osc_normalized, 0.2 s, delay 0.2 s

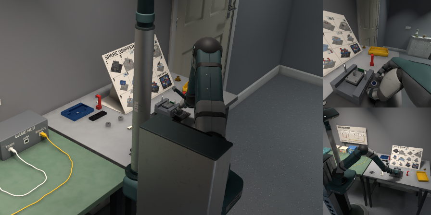R 568 423 67, 3 59 -81, 100 -1 3, 21, tips 15 21 124, 16 72 125, 6 43 73. Base. Camera -895 -460 1017, 72 49 -49, 59 -81 6

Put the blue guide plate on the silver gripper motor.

[-0.003, 0.000, 0.031, 0.000, 0.000, 0.000, 0.56, 0.000, 0.000, 0.000, 0.000, 0.000, 0.000, 0.000, 0.000, 0.000, 0.000, 0.000, 0.000]
